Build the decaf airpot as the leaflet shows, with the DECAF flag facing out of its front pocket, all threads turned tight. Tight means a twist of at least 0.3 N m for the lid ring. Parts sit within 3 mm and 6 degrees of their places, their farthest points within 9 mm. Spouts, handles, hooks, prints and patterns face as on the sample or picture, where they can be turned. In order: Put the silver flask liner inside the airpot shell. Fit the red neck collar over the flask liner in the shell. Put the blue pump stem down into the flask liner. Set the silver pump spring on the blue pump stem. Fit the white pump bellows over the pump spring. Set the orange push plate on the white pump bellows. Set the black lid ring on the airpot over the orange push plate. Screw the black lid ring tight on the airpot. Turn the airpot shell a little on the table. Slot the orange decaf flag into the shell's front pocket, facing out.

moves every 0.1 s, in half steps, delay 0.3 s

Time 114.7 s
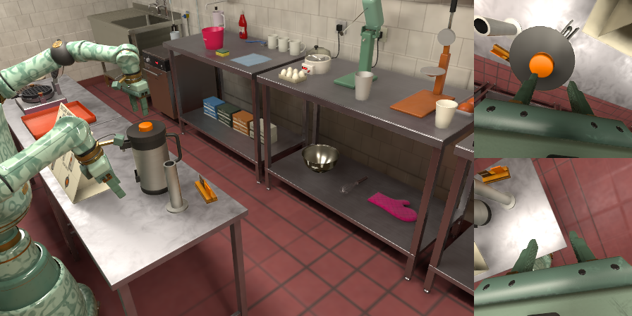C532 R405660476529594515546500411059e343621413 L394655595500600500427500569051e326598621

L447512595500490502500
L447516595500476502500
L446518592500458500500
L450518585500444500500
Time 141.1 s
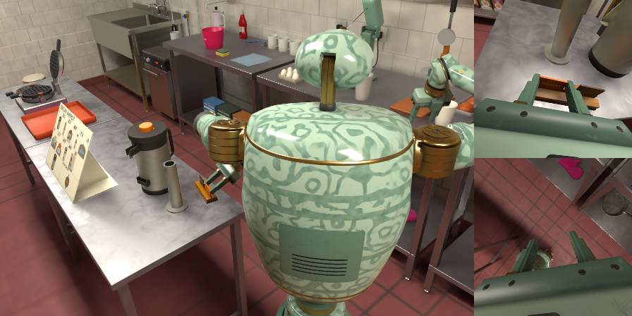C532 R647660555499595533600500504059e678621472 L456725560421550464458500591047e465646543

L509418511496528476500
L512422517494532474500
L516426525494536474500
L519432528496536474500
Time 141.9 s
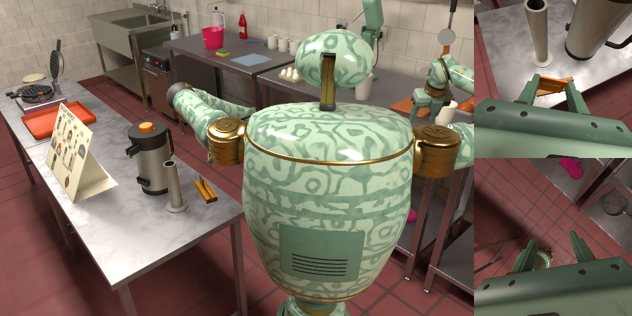C532 R647660555498595533600500504059e678621472 L461694567432572489497513599047e447619538

L511452551500540484500
L507454556502542484500
L501458556503542486500
L495462555505542487500
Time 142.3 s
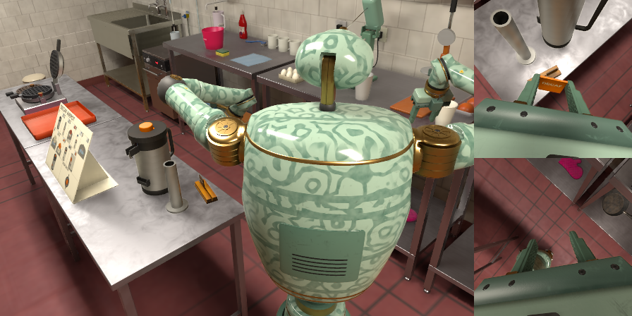C532 R647660555498595533600500504059e678621472 L465682577443582507529512595047e442611534

L489470549505538489500
L486476542505530491500
L490486523504516496500
hold
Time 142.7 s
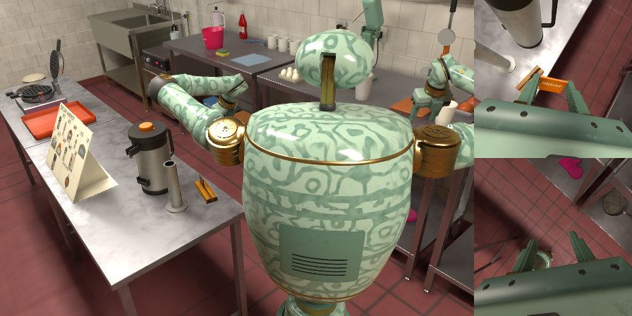C532 R647660555498595533600500504059e678621472 L465674590457587525558506581047e436608529

hold
L500500498500500500500
hold
B496502499
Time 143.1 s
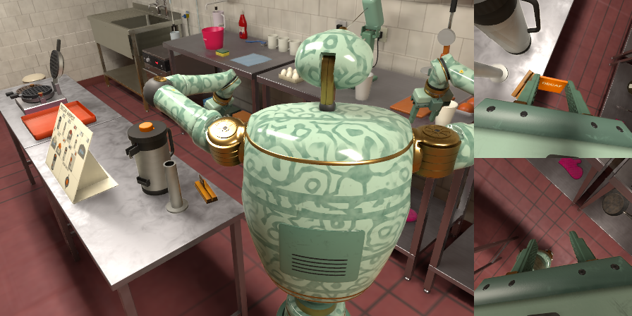C532 R647660555499595533600500504059e678621472 L463671594463588531567502574047e433609527

B489507498
B480512498
B473516497
B467520495
L500498498 B461523494
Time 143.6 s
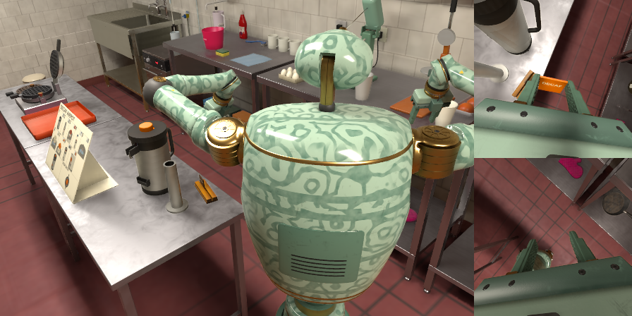C532 R646661553498595532600501503059e676621469 L463672593463588531567503574047e432609525

B457525494
B455527494
B454528494
B453527494
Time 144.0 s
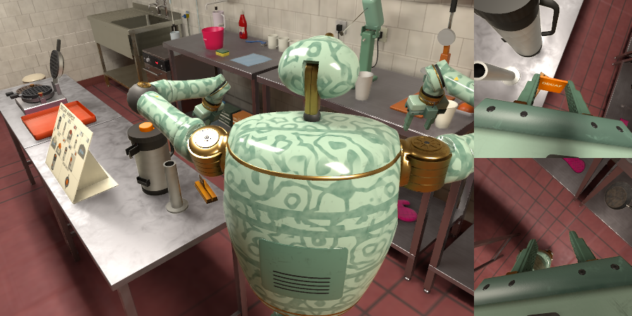C532 R636661540499595533600500502059e665621456 L453672582463588531568502573047e422609515

B455526494
B459525494
B463522495
B469519496
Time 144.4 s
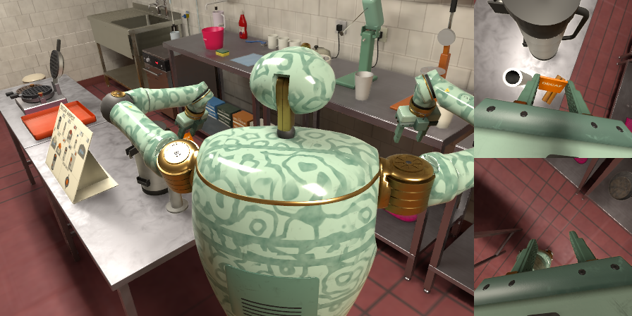C532 R621660520500595533600500500059e650621436 L439672566464588532569502572047e407609500

B476515496
B483510497
B490505499
B496503500
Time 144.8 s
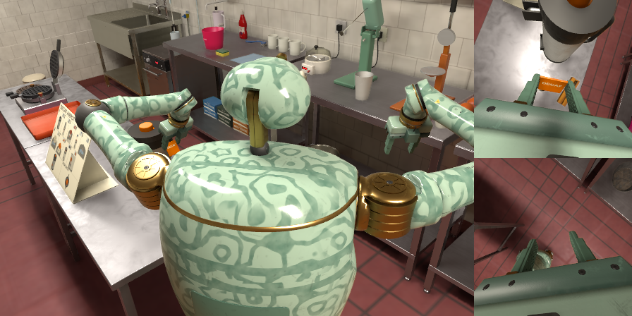C532 R609660505500594533600500499059e636621420 L428671553465588533571502571047e395609488

B495507498
B489514497
B482521495
B476526494
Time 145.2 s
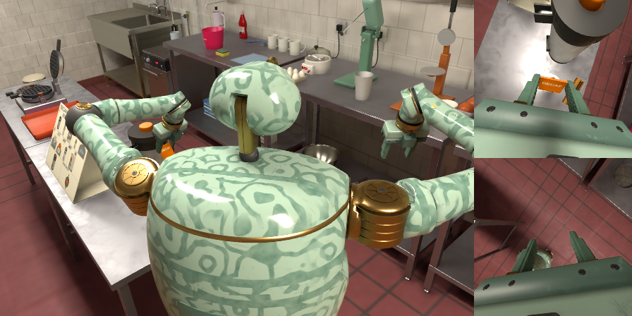C532 R606660500500594533600500498059e632621415 L425671549465588533571502570047e391609484

B473530493
B472533492
B471534492
B471533492
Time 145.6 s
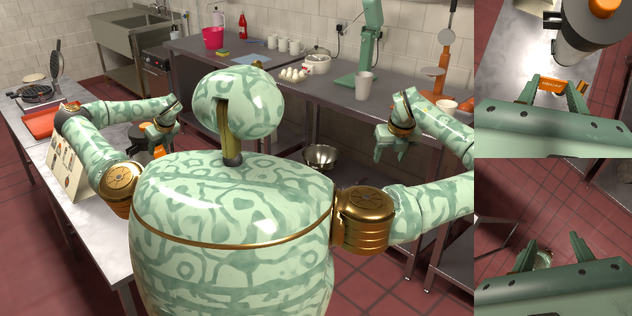C532 R597660494501595533600500497059e622621409 L417671546465588533572502570047e382609481

B474531493
B478527494
B482521495
B488514497
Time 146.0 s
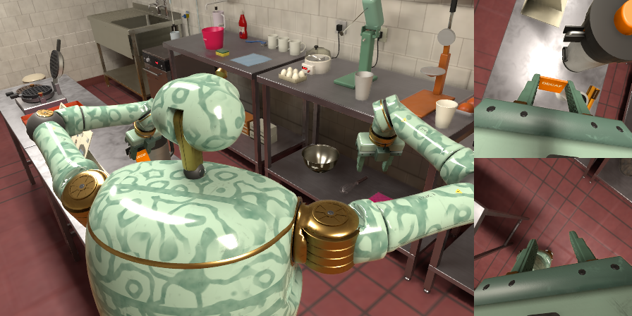C532 R582660483502595533600500494059e605621397 L403672539466588534574502568047e367609475

B494507498
hold
hold
hold
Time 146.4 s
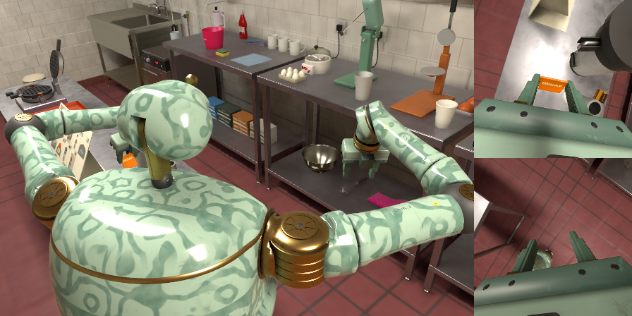C532 R572660477502594533600500493059e594621391 L394672536467588534575502567047e356609472

hold
L487486515502508498500
L477474534504518496500
L463468552505528493500
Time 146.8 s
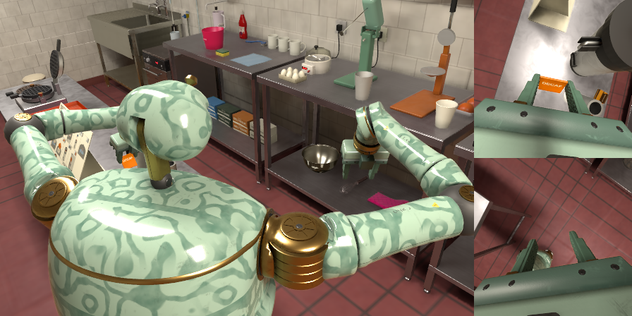C532 R572661476502595533600500493059e593621390 L394672536466588534575502566047e356609472

L452468563507536493500
L444476568509540493500
L440488566512542495500
L440500562514542497500
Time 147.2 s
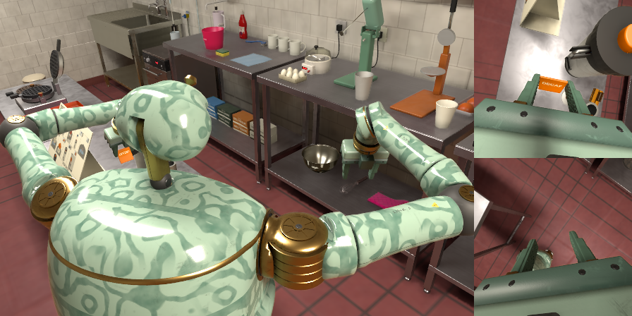C532 R572660476502595533600500493059e593621390 L389667542474588540582499557047e352610469

L441512558516542496500
L446528549518542496500
L452542541520542496500
L464558528520540496500
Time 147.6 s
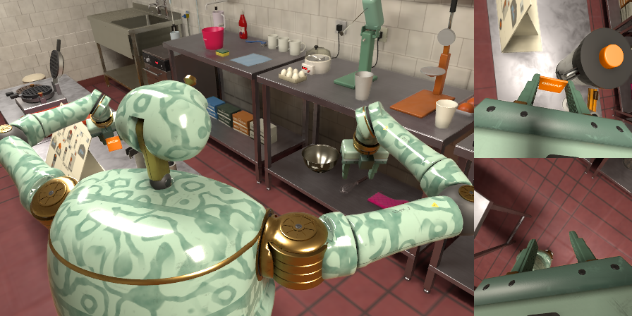C532 R572660476502595533600500493059e593621390 L377664557492585552595492528047e347614465

L479570512522540498500
L496576496524538500500
L513578485524538500500
L528578473526538500500
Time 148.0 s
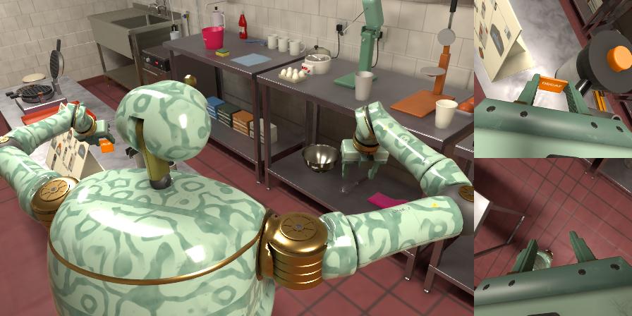C532 R572660476502595533600500493059e593621390 L367673566513578562599487496047e344621462

L537576464526536500500
L544568460526532500500
L548562459526530500500
L541548466520522502500
